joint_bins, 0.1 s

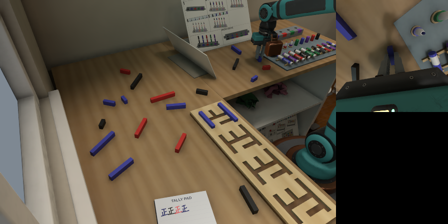R joints 22 -7 122 0 65 -159, 517 -178 23, 0 1 -100, -68 -73 0, 13. Base. Camera 92 987 644, 51 -56 -66, -74 -67 -1

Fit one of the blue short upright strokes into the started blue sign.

128 128 128 128 128 128 0 128 128 128
